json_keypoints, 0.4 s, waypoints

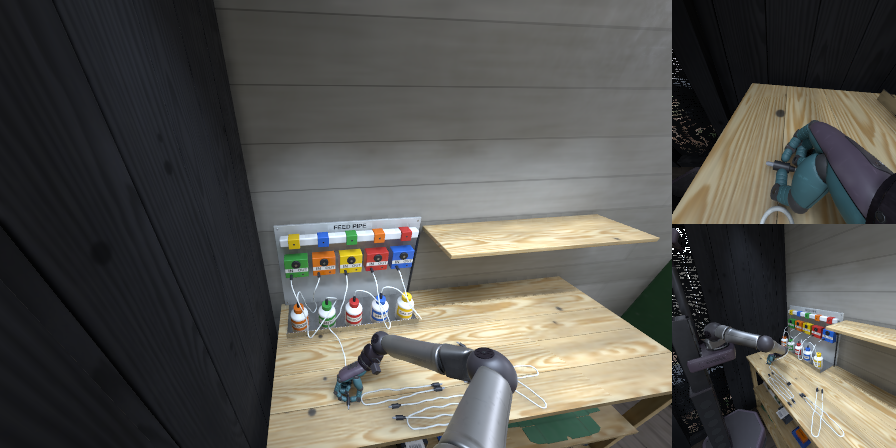R 424 51 2, -52 13 -85, 24 97 0, 5, tips 17 29 106, 19 54 108, 6 43 74, -10 40 66, -21 39 59. Base. Camera 33 141 926, 87 -11 -47, -13 -99 0
{"arm": {"points": [486.0, 35.9, 103.3, 421.0, 39.2, 1.7, 426.9, 63.6, 1.8], "thumb": [17.2, 28.6, 106.2], "index": [18.7, 54.5, 108.1], "middle": [6.2, 43.1, 73.9], "ring": [-9.6, 40.1, 66.1], "little": [-21.3, 39.3, 59.4]}, "base": [0.0, 0.0, 0.000]}

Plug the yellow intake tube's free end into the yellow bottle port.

{"arm": {"points": [486.1, 35.8, 103.2, 421.6, 41.7, 1.7, 426.4, 61.1, 1.8], "thumb": [18.3, 40.3, 101.5], "index": [21.4, 42.7, 100.6], "middle": [6.2, 43.1, 71.9], "ring": [-9.5, 40.1, 64.1], "little": [-21.3, 39.3, 57.4]}}
